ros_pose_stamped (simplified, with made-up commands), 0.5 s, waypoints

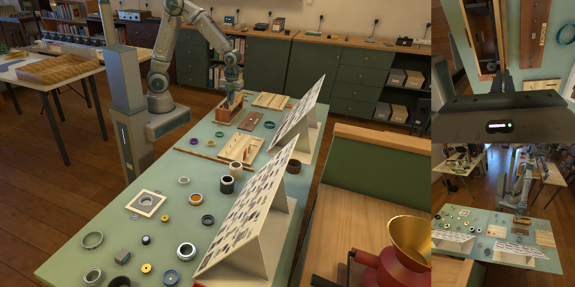R 195 -373 120, 0 0 -100, 20 -98 0, 5. Base. Camera -871 -1046 680, 68 49 -54, 59 -81 2
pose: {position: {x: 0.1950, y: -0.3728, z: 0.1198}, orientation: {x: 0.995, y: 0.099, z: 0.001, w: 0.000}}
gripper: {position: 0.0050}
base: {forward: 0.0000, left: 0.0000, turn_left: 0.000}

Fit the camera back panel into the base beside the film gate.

pose: {position: {x: 0.1953, y: -0.3730, z: 0.0787}, orientation: {x: 0.995, y: 0.100, z: 0.001, w: 0.001}}
gripper: {position: 0.0000}
